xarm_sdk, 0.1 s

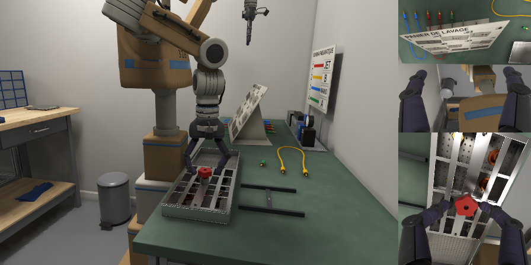R 263 -496 954, 0 0 -100, -99 -16 0, 49, tips 0 -33 146, 0 32 146. L 374 166 1357, 0 0 -100, 0 -100 0, 126, tips 0 75 146, 0 -74 147. Base. Camera 340 -1101 1218, -15 96 -25, 99 16 1
right.set_servo_cartesian([263.1, -495.8, 953.5, 179.9, 0.0, -81.1])
right.set_gripper_position(331)
right.move_thumb(0.0, -33.3, 145.7)
right.move_index(0.0, 32.5, 146.0)
left.set_servo_cartesian([374.1, 166.3, 1356.7, -179.9, 0.1, 0.0])
left.set_gripper_position(850)
left.move_thumb(0.0, 74.6, 146.0)
left.move_index(0.0, -74.1, 146.5)
base.move(0.0, 0.0, 0.0)

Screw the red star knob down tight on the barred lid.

right.set_servo_cartesian([263.0, -496.1, 953.6, 180.1, 0.1, -70.5])
right.set_gripper_position(333)
right.move_thumb(0.0, -34.0, 145.7)
right.move_index(0.0, 32.6, 146.0)
left.set_servo_cartesian([374.1, 166.3, 1356.7, -180.0, 0.1, 0.0])
